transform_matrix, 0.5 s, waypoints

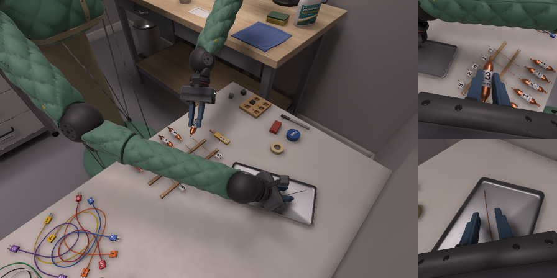R 1046 40 21, 49 62 -62, 79 -61 0, 28. L 691 16 149, 34 -66 -67, -93 -34 -14, 18. Camera 1058 -369 717, -39 49 -78, 79 61 -2
right matrix: 0.377 0.789 0.486 1.046 0.487 -0.615 0.621 0.040 0.788 0.002 -0.615 0.021; gripper: 0.028
left matrix: 0.134 -0.931 0.341 0.691 -0.667 -0.339 -0.663 0.016 0.733 -0.139 -0.666 0.149; gripper: 0.018

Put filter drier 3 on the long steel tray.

right matrix: 0.377 0.789 0.486 1.041 0.487 -0.615 0.620 0.032 0.788 0.003 -0.616 0.047
left matrix: 0.196 -0.902 0.385 0.725 -0.644 -0.415 -0.643 0.014 0.739 -0.122 -0.662 0.142; gripper: 0.001
